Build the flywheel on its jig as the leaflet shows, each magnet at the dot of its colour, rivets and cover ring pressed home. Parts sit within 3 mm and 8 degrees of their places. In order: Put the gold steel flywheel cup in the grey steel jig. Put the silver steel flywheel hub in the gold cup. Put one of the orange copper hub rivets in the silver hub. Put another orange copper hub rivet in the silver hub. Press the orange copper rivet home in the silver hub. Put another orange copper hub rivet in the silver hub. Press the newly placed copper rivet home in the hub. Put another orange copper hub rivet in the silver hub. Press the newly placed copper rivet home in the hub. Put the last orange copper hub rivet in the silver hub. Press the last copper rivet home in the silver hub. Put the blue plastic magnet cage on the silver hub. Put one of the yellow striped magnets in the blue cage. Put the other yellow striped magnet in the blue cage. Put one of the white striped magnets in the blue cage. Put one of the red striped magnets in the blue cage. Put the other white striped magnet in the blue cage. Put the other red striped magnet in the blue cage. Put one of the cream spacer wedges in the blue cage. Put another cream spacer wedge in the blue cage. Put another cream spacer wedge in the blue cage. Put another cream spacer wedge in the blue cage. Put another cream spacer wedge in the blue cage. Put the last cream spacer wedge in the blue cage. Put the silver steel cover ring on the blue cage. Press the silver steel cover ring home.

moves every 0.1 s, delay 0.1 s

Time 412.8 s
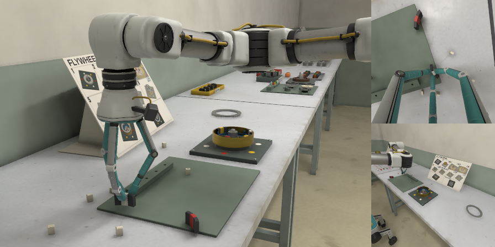C515 R471576421500600499405500470008t500489699i510505699m492504699e541513480

R509474514500491500500e509485512
R513474522500487500500
R515478525500485500500
R516485527500484499500
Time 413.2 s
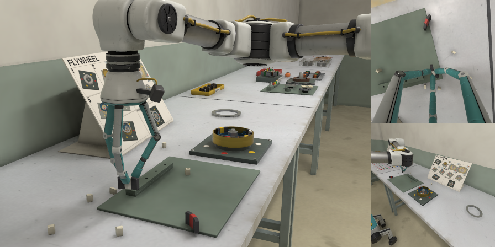C515 R473567425500600499407499462008t500489699i510505699m492504699e543508484

R516491529500483499500
R517495531501482499500
R519498532501480500500
R520499533501480500500
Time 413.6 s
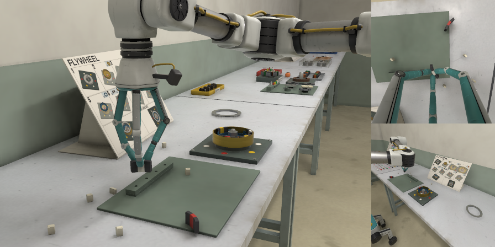C515 R478563435500600499417500445008t500489699i510505699m492504699e550507491

R520499534500479500500
R521498535500478499500
R521498537500478499500e531498523
R522499538500477500500
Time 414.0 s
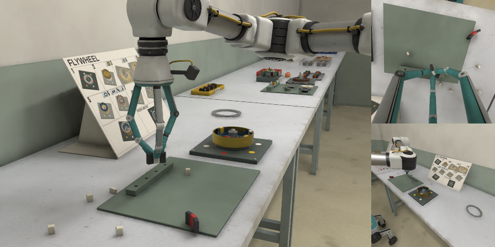C515 R485564447500600499433500426008t500489699i510505699m492504699e559507499

R522499539500477500500
R523499538500476500500
R523499538501477499500
R523500539501476500500
